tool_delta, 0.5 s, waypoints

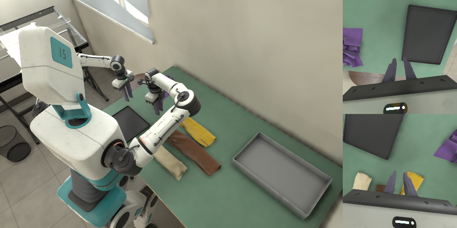R -139 933 824, 0 100 0, 54 0 84, 25. L -329 932 944, 0 100 0, -53 0 -85, 25. Base. Camera 1025, -6 76 65, 100 7 0

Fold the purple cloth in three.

L500500500 B511500487
